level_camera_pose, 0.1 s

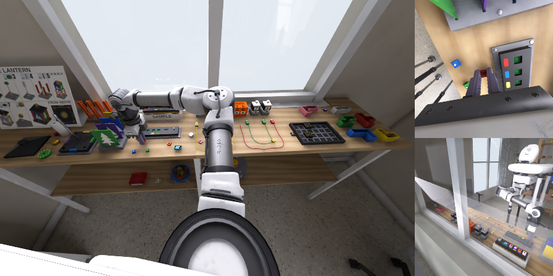R -313 503 440, -1 100 -1, -6 1 100, 14. Base. Camera 526, 0 74 67, 100 0 0
R422626360499600499494501600014 B500500500

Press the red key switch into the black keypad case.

R420617365499600499494501600000
